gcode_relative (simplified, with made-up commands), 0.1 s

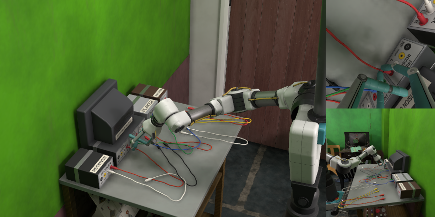R 753 -47 44, 52 0 -85, 85 0 52, 34, tips 0 53 154, 7 3 200, -8 4 200. Base. Camera -83 1517 1454, 34 -76 -56, -92 -40 -1

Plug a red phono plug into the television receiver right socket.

G91 G1 X0.0 Y0.0 Z0.0 A0.0 B0.0 C0.0 S30.5
